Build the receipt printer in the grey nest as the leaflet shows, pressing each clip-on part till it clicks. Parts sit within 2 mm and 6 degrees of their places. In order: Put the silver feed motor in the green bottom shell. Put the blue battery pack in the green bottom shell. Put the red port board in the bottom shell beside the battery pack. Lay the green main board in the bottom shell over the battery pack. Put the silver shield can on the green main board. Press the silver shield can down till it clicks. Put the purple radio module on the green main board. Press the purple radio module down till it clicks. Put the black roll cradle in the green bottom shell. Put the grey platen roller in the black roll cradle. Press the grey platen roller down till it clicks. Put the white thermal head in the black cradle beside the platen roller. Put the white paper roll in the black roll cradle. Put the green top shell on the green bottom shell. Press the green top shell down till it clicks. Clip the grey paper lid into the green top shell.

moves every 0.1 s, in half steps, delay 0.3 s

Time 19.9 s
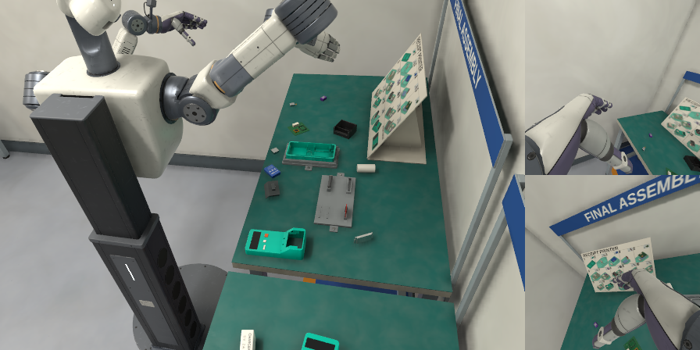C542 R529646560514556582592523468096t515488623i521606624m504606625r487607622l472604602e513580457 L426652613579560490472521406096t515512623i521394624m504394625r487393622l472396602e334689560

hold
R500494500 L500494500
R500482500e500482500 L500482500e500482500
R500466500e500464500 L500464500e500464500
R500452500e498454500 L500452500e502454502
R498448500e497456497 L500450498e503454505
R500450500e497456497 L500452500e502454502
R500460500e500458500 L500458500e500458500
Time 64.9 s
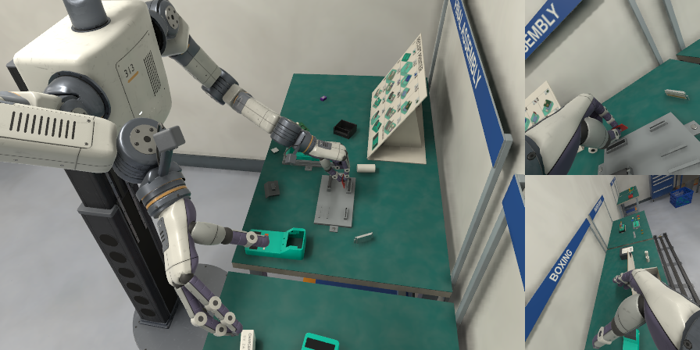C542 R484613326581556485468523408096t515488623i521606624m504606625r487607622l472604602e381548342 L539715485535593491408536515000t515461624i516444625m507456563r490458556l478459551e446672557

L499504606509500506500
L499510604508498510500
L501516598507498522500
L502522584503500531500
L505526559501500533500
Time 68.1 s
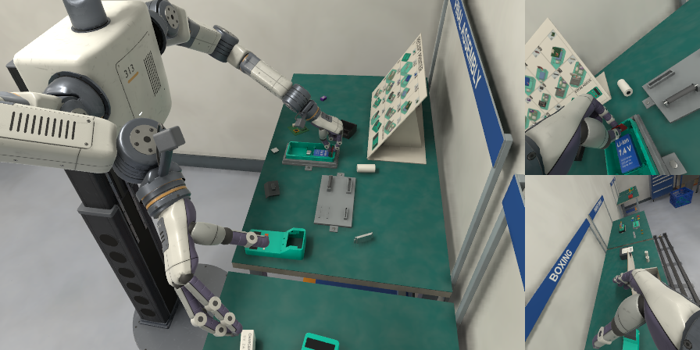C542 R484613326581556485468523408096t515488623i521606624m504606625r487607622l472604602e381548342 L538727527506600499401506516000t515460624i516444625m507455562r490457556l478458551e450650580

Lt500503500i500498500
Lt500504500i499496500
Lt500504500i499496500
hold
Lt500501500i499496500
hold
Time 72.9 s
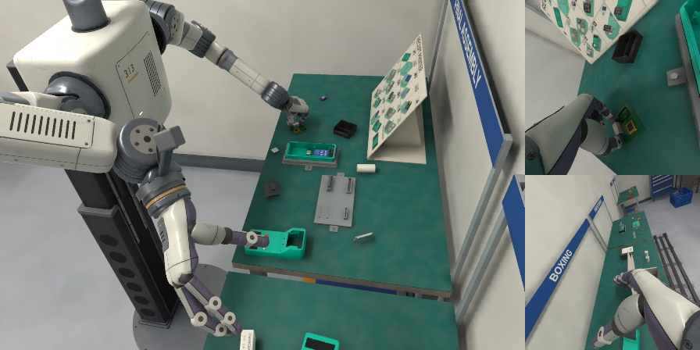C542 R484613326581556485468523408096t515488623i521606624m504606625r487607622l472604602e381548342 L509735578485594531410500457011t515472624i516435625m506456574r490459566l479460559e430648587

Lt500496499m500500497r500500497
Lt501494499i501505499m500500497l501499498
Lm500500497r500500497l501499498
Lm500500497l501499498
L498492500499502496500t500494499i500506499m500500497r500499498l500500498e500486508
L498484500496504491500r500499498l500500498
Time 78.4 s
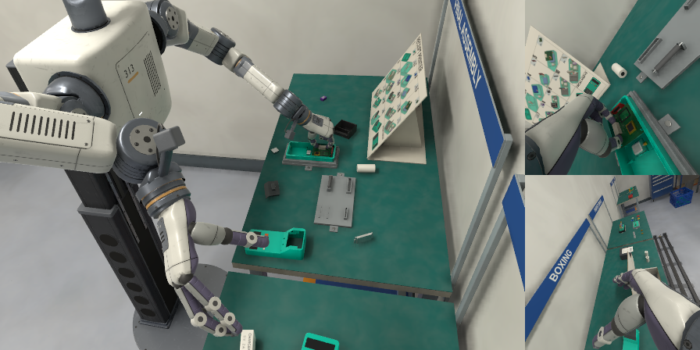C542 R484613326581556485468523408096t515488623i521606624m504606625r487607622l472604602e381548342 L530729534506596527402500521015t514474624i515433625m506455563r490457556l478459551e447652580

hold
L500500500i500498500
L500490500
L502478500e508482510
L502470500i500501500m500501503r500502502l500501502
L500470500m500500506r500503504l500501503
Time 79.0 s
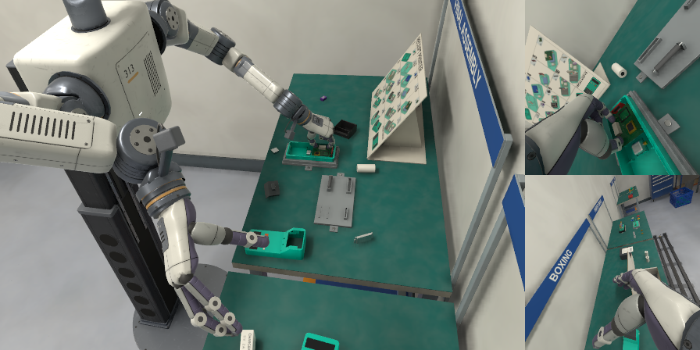C542 R484613326581556485468523408096t515488623i521606624m504606625r487607622l472604602e381548342 L530728534506596527402500521019t515476624i515430625m506455563r490457556l478459551e447651580

L498482500m500500506r500502507l501503504
Lm500500506l501501505
L500500500i500500501m500500502r500500503
Lm500500502r500500502l500499503
Lm500500502r500500502l500500501
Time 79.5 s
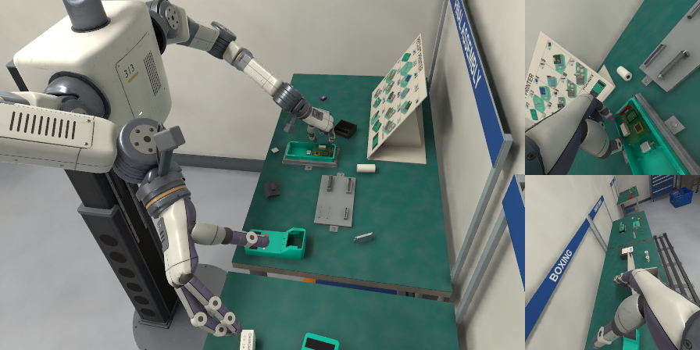C542 R484613326581556485468523408096t515488623i521606624m504606625r487607622l472604602e381548342 L530723534506596527402500521018t515477624i515431625m506456569r490460561l478461555e448648582

Lt500503501i500495501m500501503
Lt500514502i499483501m500500502
Lt500526501i500472500m500500502r500500501l501500501
Lt500530498i500471497
Lt500523497i501481496r500500501
Ll500500501
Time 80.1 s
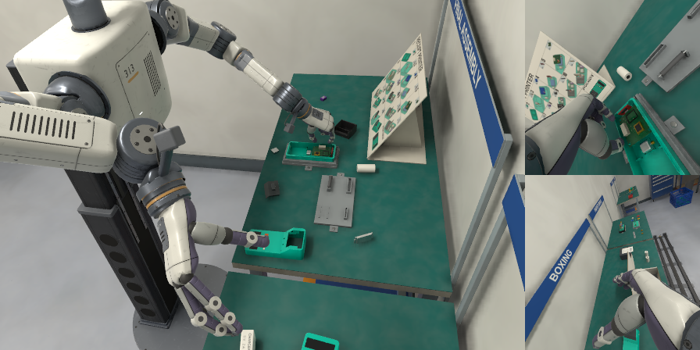C542 R484613326581556485468523408096t515488623i521606624m504606625r487607622l472604602e381548342 L530723534506596527402500521032t515485626i515419627m506457573r490459565l478461558e448648582

hold
hold
L496500501497502497500t500495501i499505500
L489500504493504492500t500485501i499511500
L482500506490508488500t500485500i500509500
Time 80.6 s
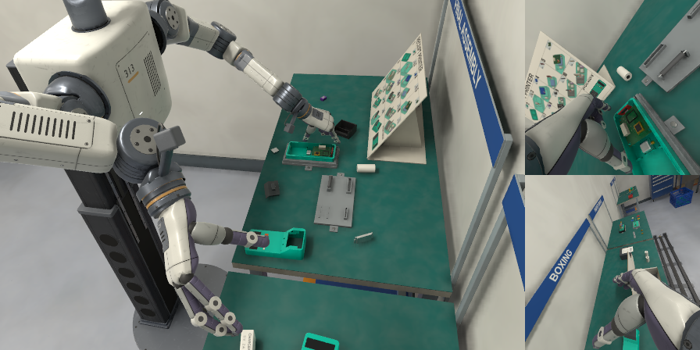C542 R484613326581556485468523408096t515488623i521606624m504606625r487607622l472604602e381548342 L530723534506596527402500521070t515512623i515398625m506457574r490459566l478461559e448648582

L478498507487512483500t500487496
L474498508487516483500t500490490i500507489
L467498509489518485500t501488484i500510484
L461500510492522488500t501490486i501510483
L455500510496524491500t501489491i502509490
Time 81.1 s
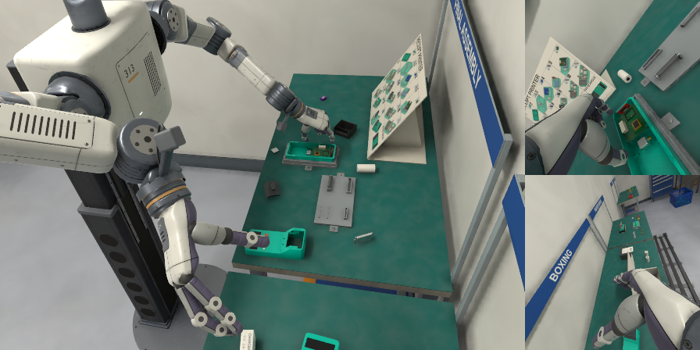C542 R484613326581556485468523408096t515488623i521606624m504606625r487607622l472604602e381548342 L526722535517597519405512528046t515494622i515410626m506457574r490459566l478461560e441643588

L453498510499526496500t501490497i502511497
L448498511504526499500t500498499i501503499
L448498511506526501500t500498499i500503499m500500497r500500498l501500498
L450498512507526504500t500500499i500503500m500499500r500501500l501500500
L450500512509526504500t500498500m500500501r500500501
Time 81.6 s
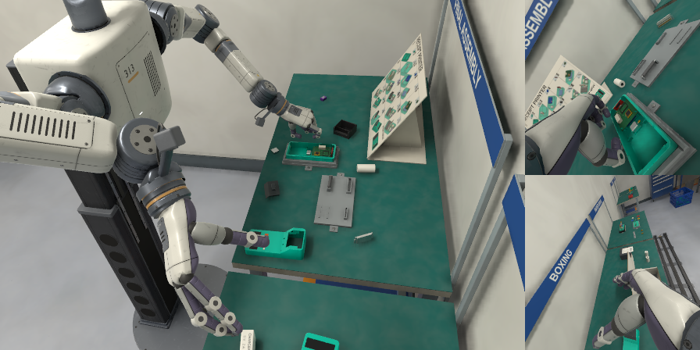C542 R484613326581556485468523408096t515488623i521606624m504606625r487607622l472604602e381548342 L517722537528596510413521544023t517479607i517426607m506457574r490459566l478461560e434636593

L448504511509526504500t500497501r500500501l500500501
L450508512509524506500t500498500m500501500
L453510510509524506500t500498500
L457516511511524505500i500502499m500500499
L457522509511524505500i500499500m500499500
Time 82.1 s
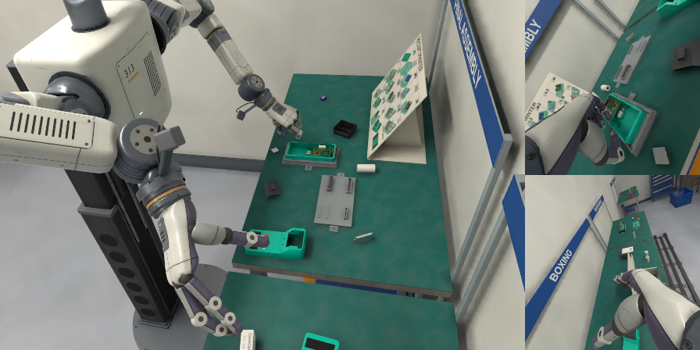C542 R484613326581556485468523408096t515488623i521606624m504606625r487607622l472604602e381548342 L503722540528595510426515566018t517476606i517431608m506457574r490460566l479461559e431624598

L468528507512522503500i500499500
L476534505512520501500
L487532503513516499500
L494526501509510498500
L498516500504506499500
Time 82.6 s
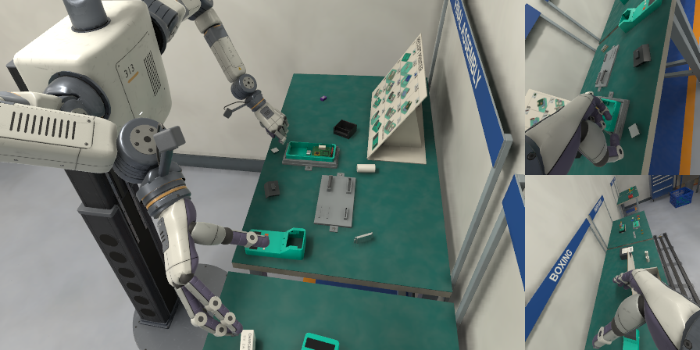C542 R484613326581556485468523408096t515488623i521606624m504606625r487607622l472604602e381548342 L491728543527595514443504582016t517474606i517431607m506456574r490460566l479461560e432621599

L498512500502502500500
hold
L500502500
hold
hold
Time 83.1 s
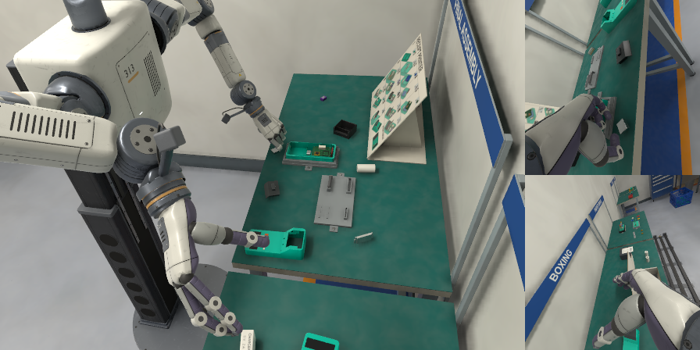C542 R484613326581556485468523408096t515488623i521606624m504606625r487607622l472604602e381548342 L490733543529594518449500586016t517474606i517431607m506456574r490460566l479461560e432624598

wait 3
L498506500
L498512498
L498520498
L500524500t501495500i500505500
L500522500
L500516500
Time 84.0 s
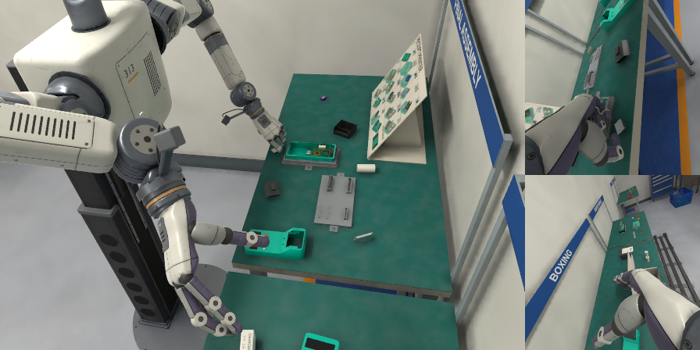C542 R484613326581556485468523408096t515488623i521606624m504606625r487607622l472604602e381548342 L489734543529594518449500586016t517474606i517431607m506456574r490460566l479461560e431626597

Li500503500
Lt500503500i500501500
Lt500501499i500503499m500500499r500500499l500500499
L500502502t500498499i501504498m500500497r500500497l501500497
hold
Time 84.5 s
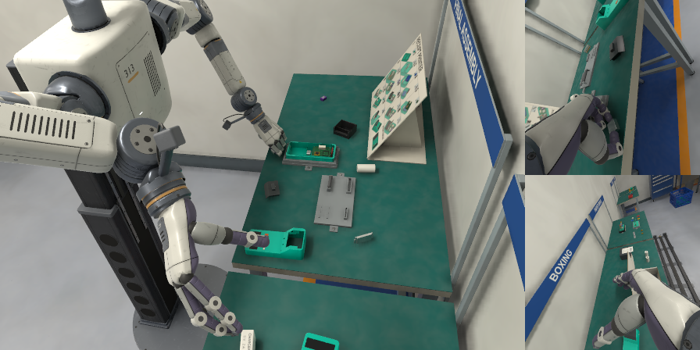C542 R484613326581556485468523408096t515488623i521606624m504606625r487607622l472604602e381548342 L489739543529594518449500586009t517470606i518436608m506456574r490460566l479461560e430630596

Lt501496499i501504499m500500497r500500497l501499497
Li501505499m500500497r500500497l501499497
Lm500500497
L500500500m500500497r500500497l500500498
L500490500498498500500t500497499m500500497r500499497l500500498
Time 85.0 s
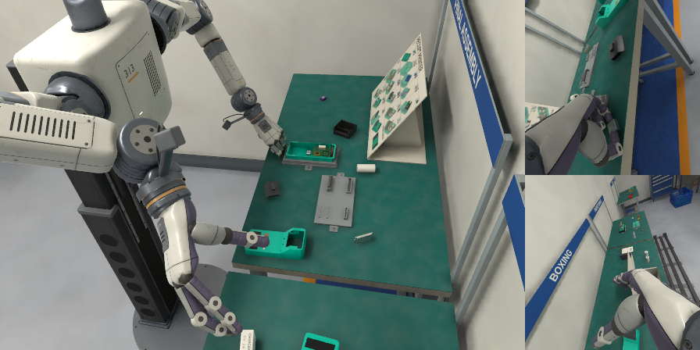C542 R484613326581556485468523408096t515488623i521606624m504606625r487607622l472604602e381548342 L489739543529594518449500586009t517470606i518437607m506456571r490460563l479461557e430631596

L502478498496494501500
L513462495490484500500m500500497r500499497l500499498
L526452492484474500500e502474509
L538452486484470498500i500504498m500499498r500499499
L549458480485468495500t499498498
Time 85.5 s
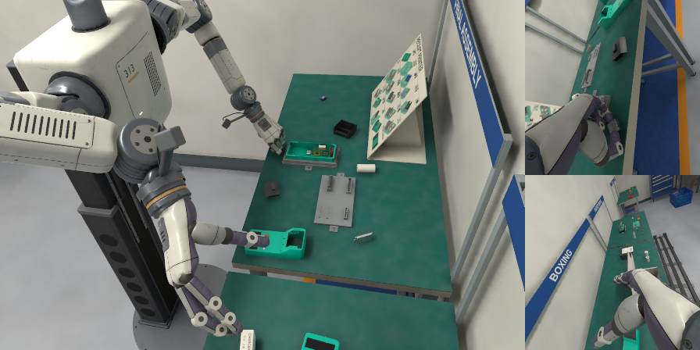C542 R484613326581556485468523408096t515488623i521606624m504606625r487607622l472604602e381548342 L490736542528595516446501584009t518470607i518437608m506456566r490459558l479460553e429628597

L558466478487466495500i500503498m500500501
L562476477489466495500r500499501l500500501
L567484476489466493500
L567490474491466494500t500497498i501505498
L565498474495466497500m500500499r499500499
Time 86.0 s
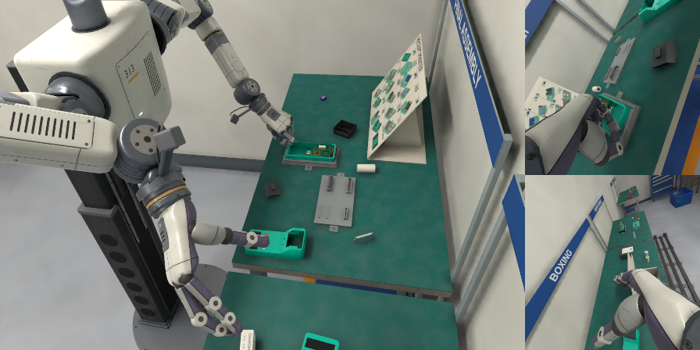C542 R484613326581556485468523408096t515488623i521606624m504606625r487607622l472604602e381548342 L500726538527596511427513567009t518470607i518437608m506455564r490458557l478459552e431627597

L565504474500464502500l500499499
L556510478507468508500m500499498r500499498
L548514480515472514500
L533520483521476517500
L521520486523482517500l500500499
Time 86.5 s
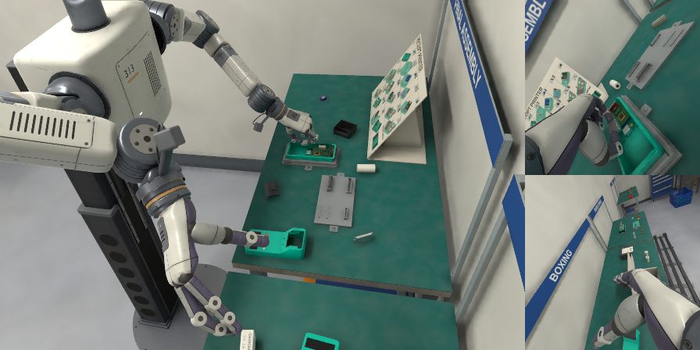C542 R484613326581556485468523408096t515488623i521606624m504606625r487607622l472604602e381548343 L519724531524596515408517536009t518470606i518437608m506456564r490458557l478458552e437646587

L510520494516490512500
L505518497509496506500
L500512500
L500506502
hold
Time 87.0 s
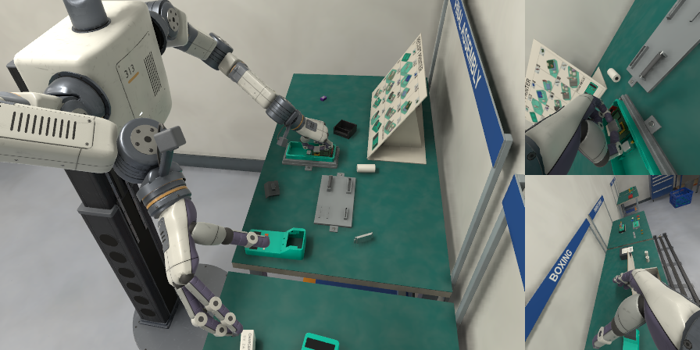C542 R484613326581556485467523408096t515488623i521606624m504606625r487607622l472604602e381548343 L525728529508594532402501522009t518470606i518437608m506455563r490457556l478458551e444656578

hold
hold
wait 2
L500500500495498503500
L502500500490498508500
L504500501485498511500e512482511
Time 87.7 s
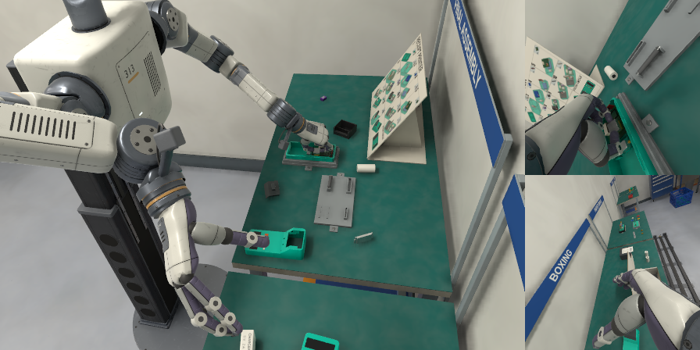C542 R484613326581556485468523408096t515488623i521606624m504606625r487607622l472604602e381548342 L525730529507594534402500522009t518470606i518437608m506455563r490457556l478458551e445657576

L504500501483498513500
L502500502483498513500
L502500502483498513500
L502502500488498510500
L502506500
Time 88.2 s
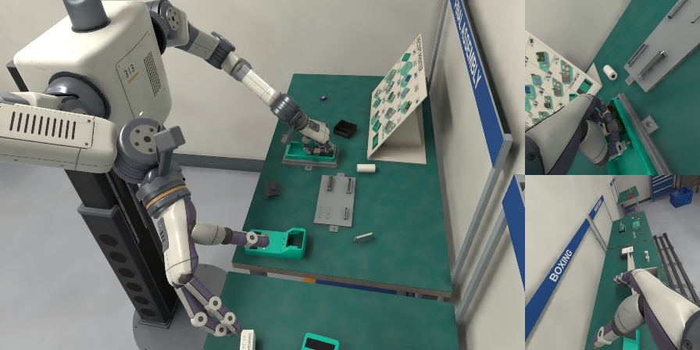C542 R484613326581556485468523408096t515488623i521606624m504606625r487607622l472604602e381548342 L525731528499597523402494520009t518470606i518437608m506455563r490457556l478458551e447653579

L500508500
L500510500
L498510500
L500498500
L500498500
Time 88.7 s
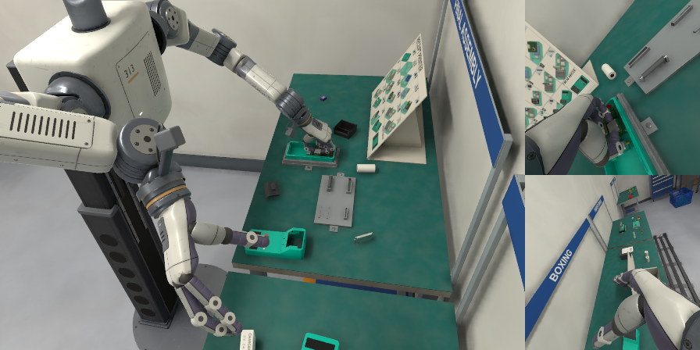C542 R484613326581556485468523408096t515488623i521606624m504606625r487607622l472604602e381548342 L525731528493598516402490520009t518470606i518437608m506455563r490457556l478458551e448653579

hold
hold
hold
hold
L500496500
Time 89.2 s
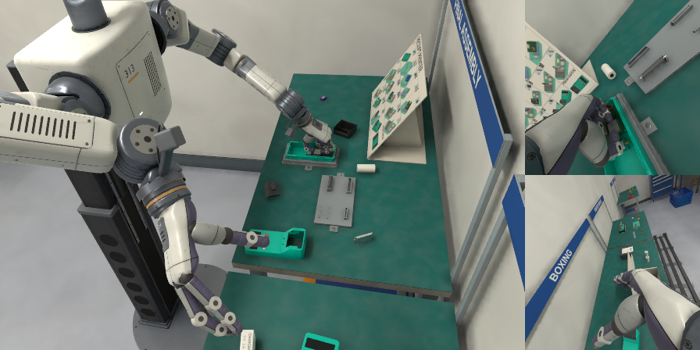C542 R484613326581556485468523408096t515488623i521606624m504606625r487607622l472604602e381548342 L525732528493598516402490520009t518470606i518437608m506455563r490457556l478458551e448653579

L500494500
L500494500
hold
hold
hold
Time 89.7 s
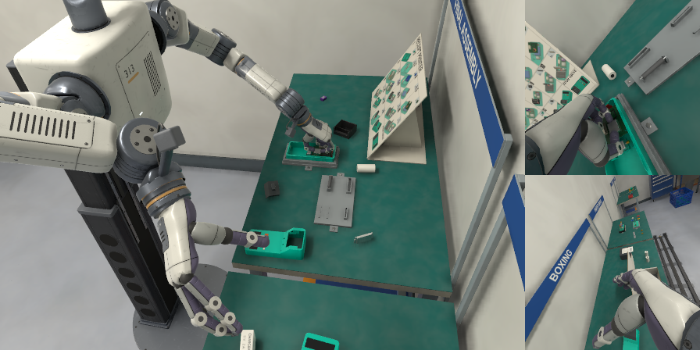C542 R484613326581556485468523408096t515488623i521606624m504606625r487607622l472604602e381548342 L525731528493598516402490520009t518470606i518437608m506455563r490457556l478458551e448652579

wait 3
L500500500496500499500
L500500502492500500500
L499502504488498499500
L499502504486498499500
L500504502490498500500
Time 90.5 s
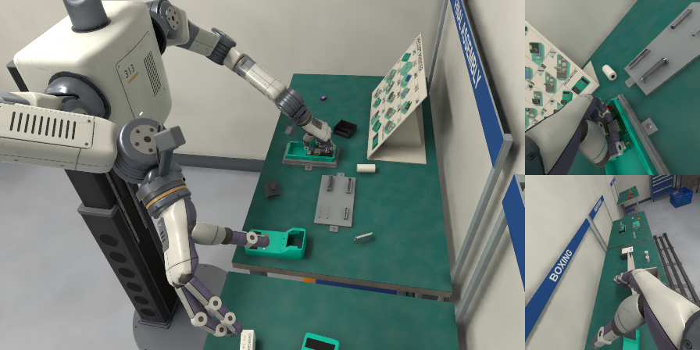C542 R484613326581556485468523408096t515488623i521606624m504606625r487607622l472604602e381548342 L525730528493599513402491520009t518470606i518437608m506455563r490457556l478458551e447651580

L500504500
L500506498498500500500
L500508498
L500508500
L500500500
